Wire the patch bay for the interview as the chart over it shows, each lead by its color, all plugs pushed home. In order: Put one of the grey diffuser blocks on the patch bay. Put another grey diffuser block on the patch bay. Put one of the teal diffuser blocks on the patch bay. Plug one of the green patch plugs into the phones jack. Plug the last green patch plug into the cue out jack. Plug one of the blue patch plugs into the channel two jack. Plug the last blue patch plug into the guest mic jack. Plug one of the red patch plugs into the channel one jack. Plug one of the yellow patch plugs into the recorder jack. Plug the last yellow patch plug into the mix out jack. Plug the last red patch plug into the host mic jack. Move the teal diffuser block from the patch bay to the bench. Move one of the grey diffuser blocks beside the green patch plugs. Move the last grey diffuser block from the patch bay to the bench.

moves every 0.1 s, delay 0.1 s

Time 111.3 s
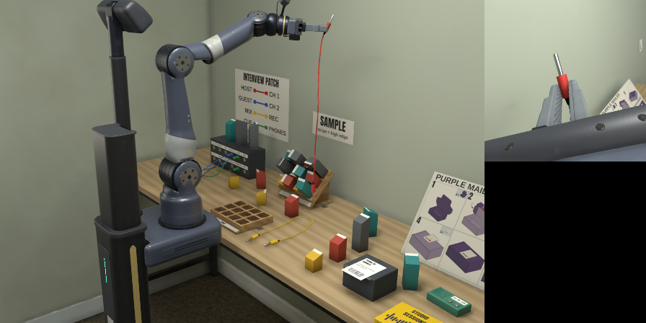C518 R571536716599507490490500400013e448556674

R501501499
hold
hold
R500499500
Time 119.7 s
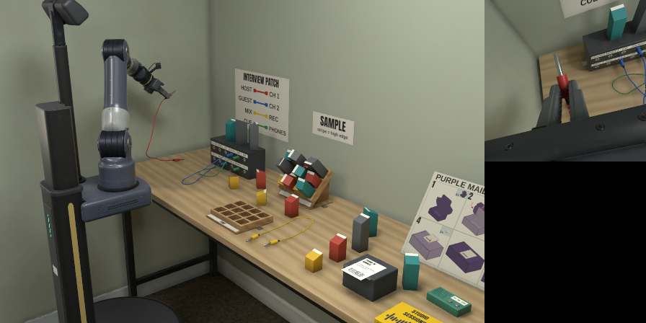C518 R410633898558569543560500420013e375563793

R517549481491500512500
R522549487492500511500
R526547491493500509500
R528547494494500508500
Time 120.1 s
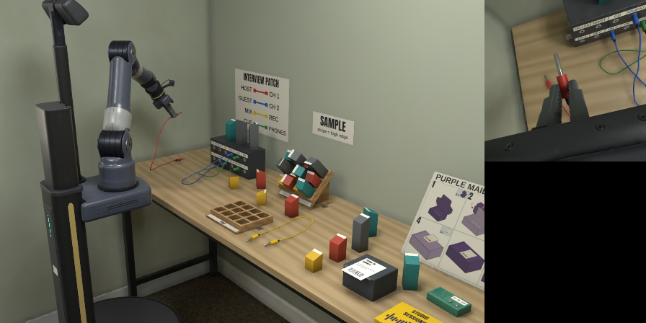C518 R419655891544583533560500420013e380565797

R529546497495500508500
R530545498495500507500
R530545498495500507500
R528545499496500506500
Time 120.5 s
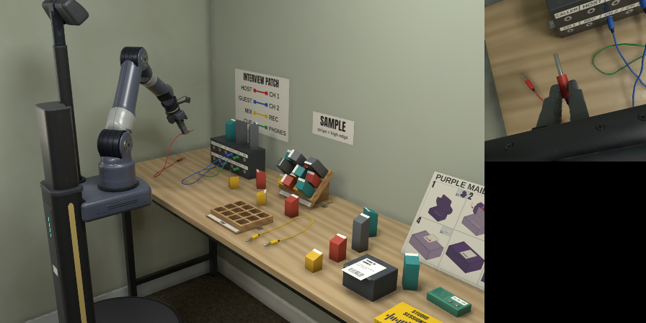C518 R431676890534590526561500420013e389572808

R525543501497500505500
R522543504497500503500
R519541507
R514532508
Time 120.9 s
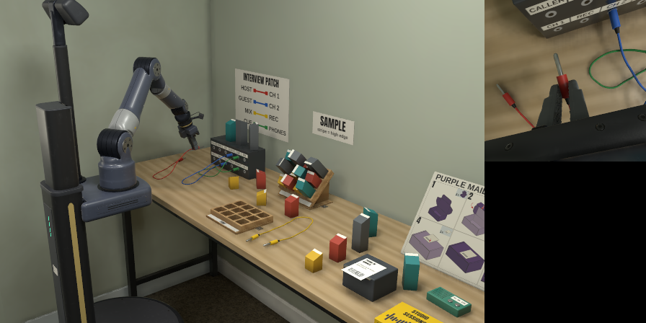C518 R441693891528594521560500420013e400584819

R511525506
R505512503
hold
R500498499
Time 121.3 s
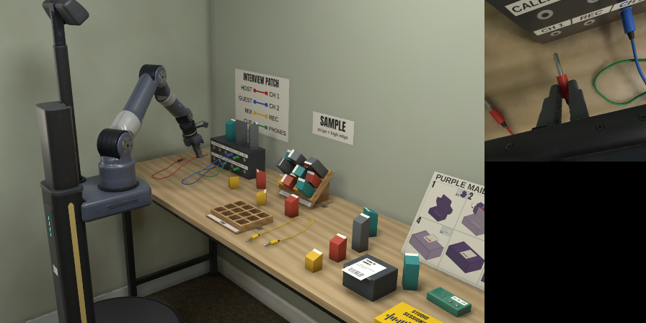C518 R446705894528594521560499420013e404592825

hold
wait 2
R499498499
R499497498
hold
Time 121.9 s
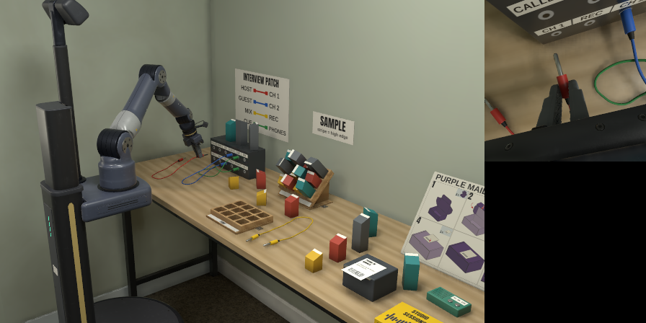C518 R446705895528594521561500420013e404592825

hold
R500499499
hold
R502503500
R507509502500500501500
R511514504
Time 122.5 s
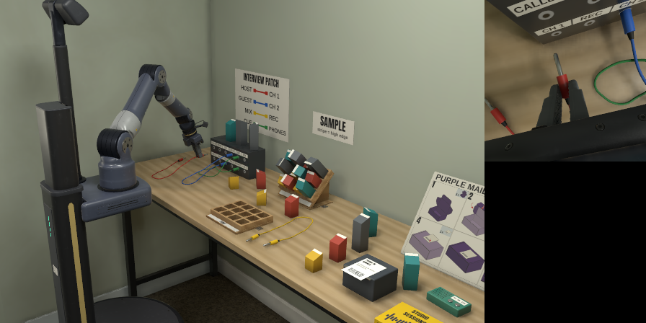C518 R446705895528594521561499420013e404593825

R512514504
R512510505501500500500
R512504506
R509500505
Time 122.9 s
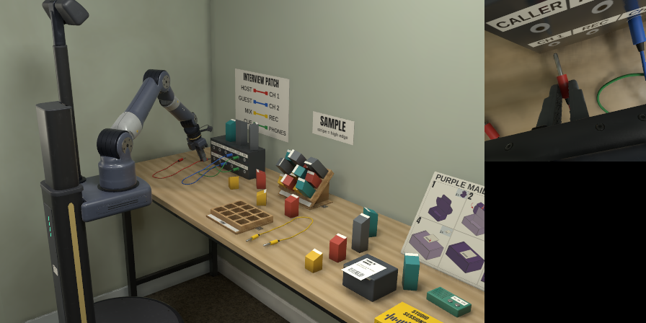C518 R451711897527594521560500420013e408599828

R507499504
R505499503
R503499502
hold
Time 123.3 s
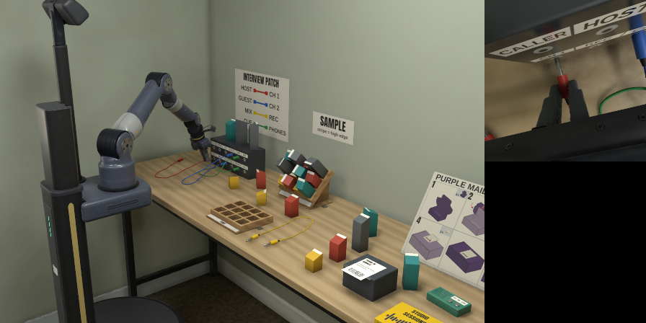C518 R455711899527594521560500420013e410601829

hold
hold
R504499502
R508499505
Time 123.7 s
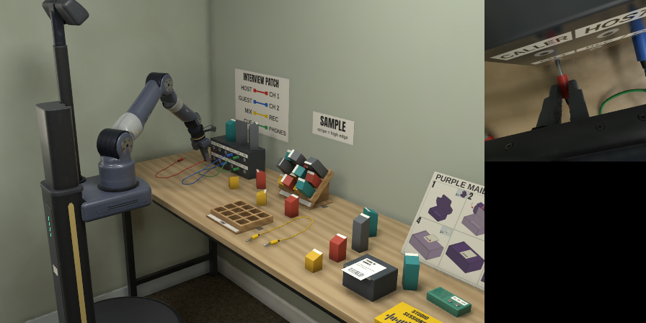C518 R455711900527594521560500420013e410602829

R510499507
R511499508
R511499508
R510499508
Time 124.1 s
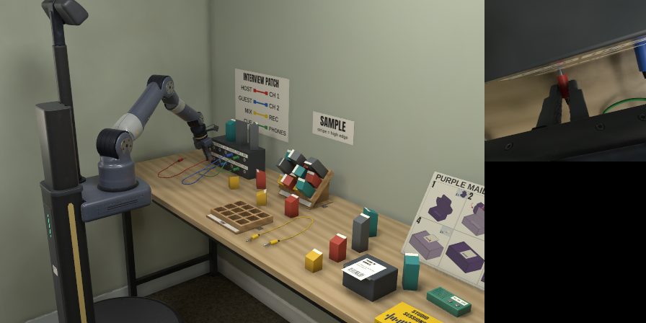C518 R458711902527594520560500420013e411604830

R506499505
hold
R501499501
R498499499
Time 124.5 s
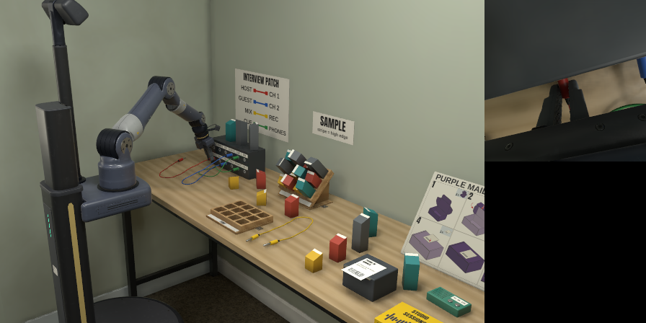C518 R459711903527594520560500420013e412606831

R498499498
R498499498
hold
hold
R498499498500500500521
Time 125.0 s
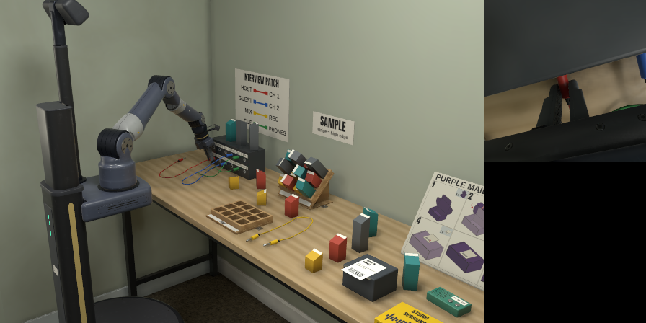C518 R459711903527594521560500420013e412605830

hold
hold
hold
hold
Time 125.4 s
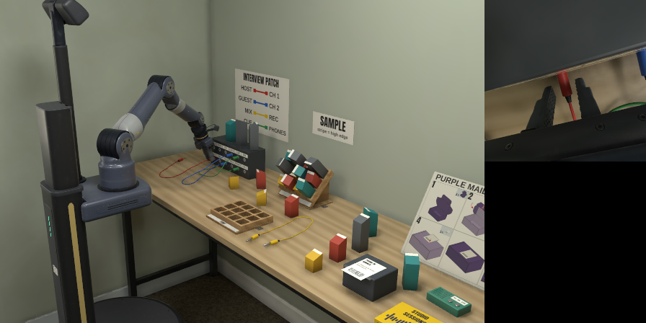C518 R458711903527594521560500420034e412605830

hold
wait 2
R498485498500500500506
R497469496
R496456491500502500500
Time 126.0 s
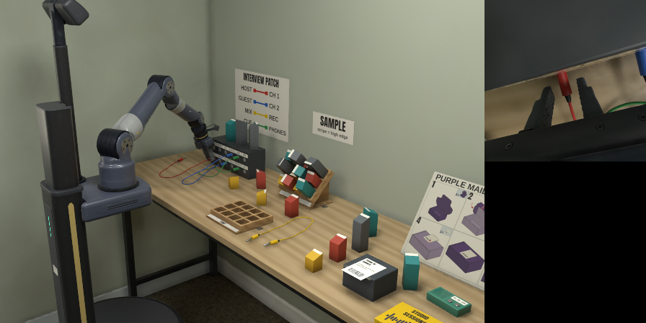C518 R458711902527594521560500420034e411603830

R498453483500505500500
R503463471500510500500
R509475459500515500500
R512489453500518500500
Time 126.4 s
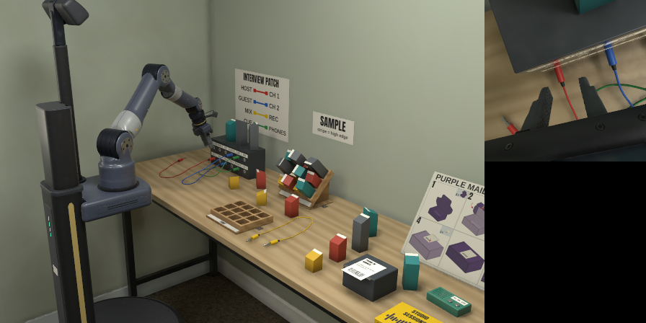C518 R458691895529594519554500416040e408590821

R513498453500519501500
R513501452500519501500
R513502453499519500500
R513502452499519500500
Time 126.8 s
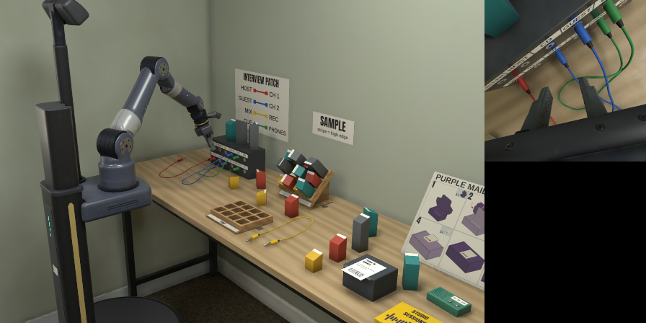C518 R463689878532594512532501405040e409582812

R513502453500519500500
R513502452500519500500
R513502453499519500500
R512501454499519500500
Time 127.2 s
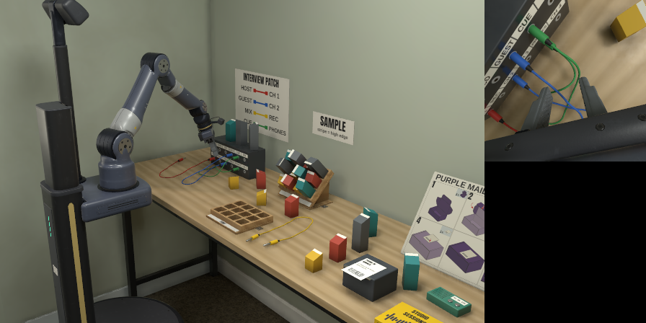C518 R469690854534594501499501400040e411577805

R512502454500519500500
R512502453500519500500
R513502453499519500500
R512502453499519500500
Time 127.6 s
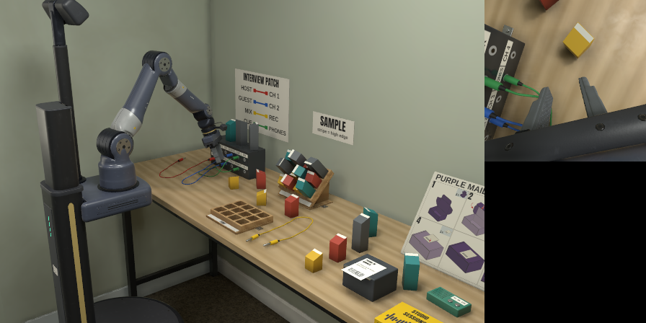C518 R475691834533594491470501404040e414575798

R512502453500518500500
R511502453500518500500
R511502454500519500500
R512502453499519500500
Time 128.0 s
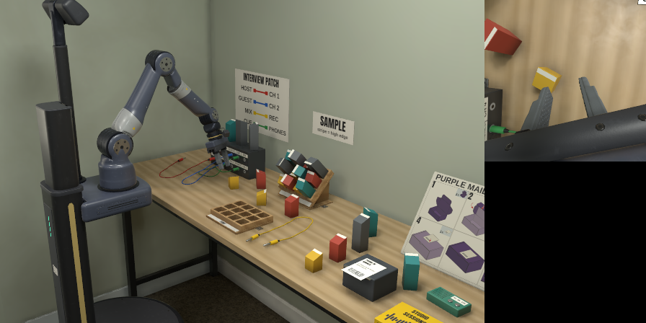C518 R480692814529594482445500417040e418574791

R512502453499519500500
R511502454500519500500
R511501454500519500500
R511502454499519500500
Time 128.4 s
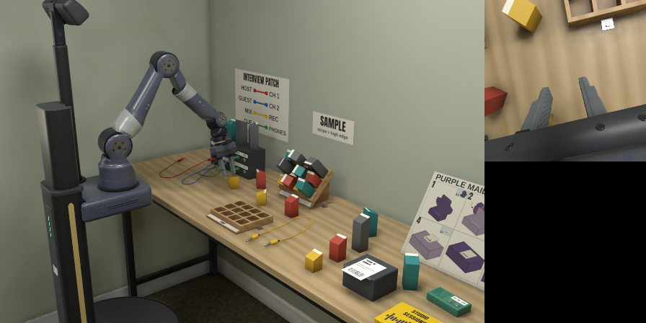C518 R485693793522594474423500436040e424574783

R511502455499518500500
R511502455500518499500
R511502454500519499500
R511502455500519500500
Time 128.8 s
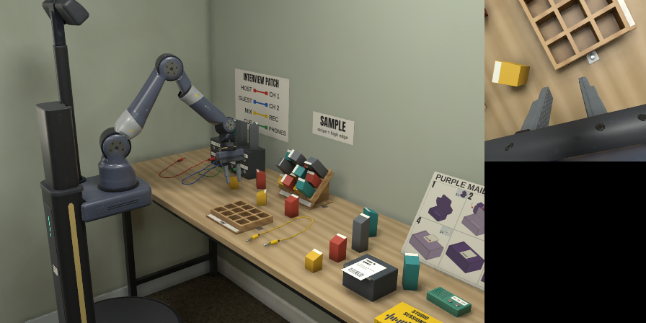C518 R490694775514594469409500458040e429576775

R511502455499519500500
R510502456499518500500
R510502455500519500500
R511502455500519500500
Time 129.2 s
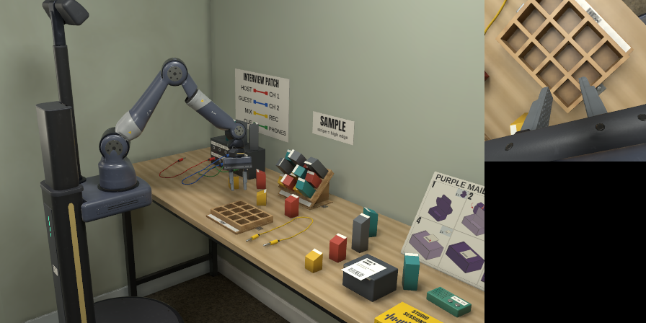C518 R495696753504594466401500489040e435579766

R511502455500518500500
R511502455499518500500
R510502456499519500500
R510502456500519500500
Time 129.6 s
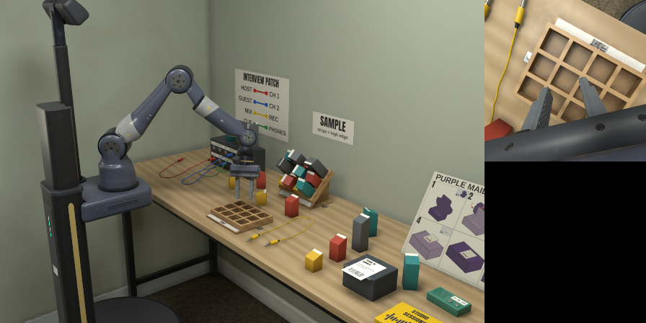C518 R500697733494594466402500518040e442585756

R511502456500518499500
R511502457499518499500
R511502457499519500500
R510502457500518500500
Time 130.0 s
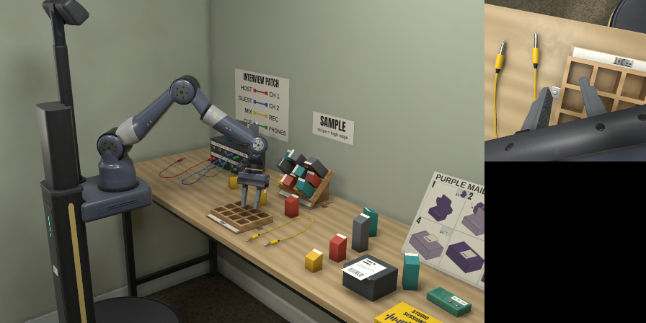C518 R505698714484594470411500545040e447593745

R510503459500517500500
R507509471500513500500
R504514483500507500500
R501509493499503499500
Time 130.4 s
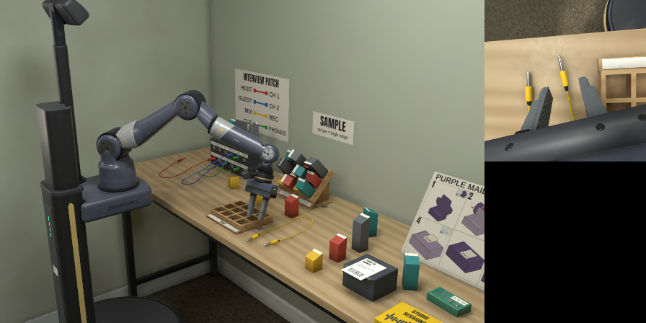C518 R510700697477594475425499566040e452605735

hold
R499499501
hold
hold
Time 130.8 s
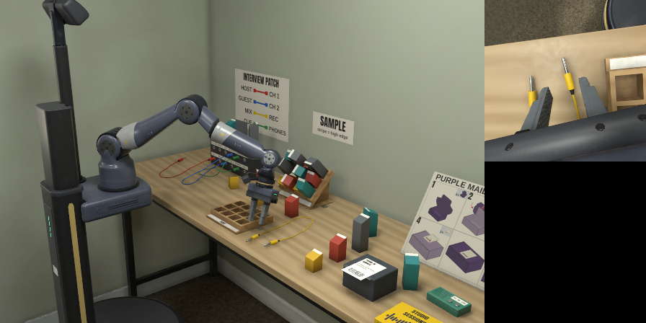C518 R510703695477594475427500568040e453607733

R499499500
hold
R499499501
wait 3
R498510500
R497521500500501500500
